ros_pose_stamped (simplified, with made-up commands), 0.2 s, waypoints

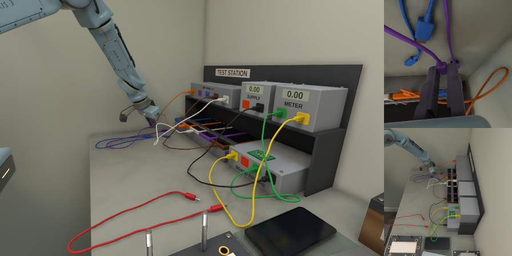R 600 367 49, 40 14 -91, -31 95 1, 11. Base. Camera 380 -433 275, 44 85 -28, 89 -45 2
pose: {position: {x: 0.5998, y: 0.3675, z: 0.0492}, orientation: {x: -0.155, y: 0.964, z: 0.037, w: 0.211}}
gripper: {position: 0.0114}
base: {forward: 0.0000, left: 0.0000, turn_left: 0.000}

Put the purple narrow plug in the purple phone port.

pose: {position: {x: 0.5799, y: 0.3653, z: 0.0542}, orientation: {x: -0.152, y: 0.966, z: 0.032, w: 0.208}}
gripper: {position: 0.0000}
base: {forward: 0.0000, left: -0.0002, turn_left: 0.000}
